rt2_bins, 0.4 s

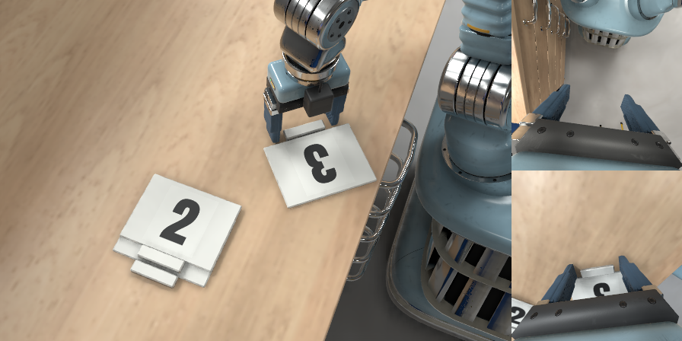R 258 -437 14, 0 0 -100, -67 74 0, 78. L 381 -28 187, 0 0 -100, 0 100 0, 94. Camera 737 -309 731, -46 -19 -87, -38 92 0

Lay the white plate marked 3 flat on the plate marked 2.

0 128 128 128 128 127 128 197 128 128 128 128 128 128 0
